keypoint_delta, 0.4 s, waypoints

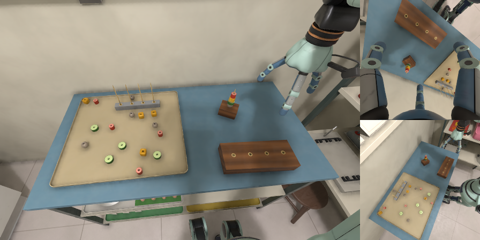R 305 322 358, 0 100 0, -99 0 -11, 142, tips 0 -82 147, 71 41 147, -71 41 147. Base. Camera 1469, 0 79 62, 100 0 0

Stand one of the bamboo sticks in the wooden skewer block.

R498500501501500500501501500 B556563500
